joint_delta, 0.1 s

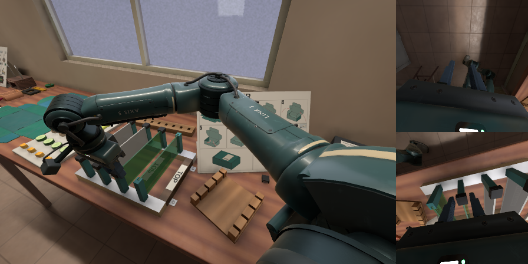R joints 93 16 -92 87 -95 96 -49, 486 -50 124, 9 -16 -98, 87 50 0, 35. L joints 102 87 -82 115 -81 108 -134, 342 417 217, 0 0 -100, 30 -95 0, 35. Torso joints 395. Base. Camera 99 -52 488, 65 -48 -59, -60 -80 0

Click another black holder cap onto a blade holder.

R513503508503511512500500 B500500500
